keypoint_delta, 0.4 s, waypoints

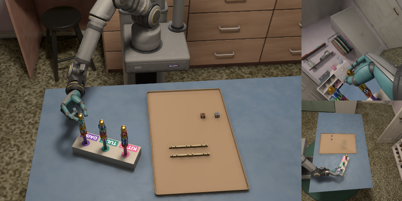R -220 833 749, 65 3 -76, -76 -1 -65, 11, tips 12 23 105, 13 56 106, 5 37 58. Base. Camera 1852, 0 71 70, 100 0 0

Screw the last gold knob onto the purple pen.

R464503460554506595576507578t500500500m500500504 B500500500
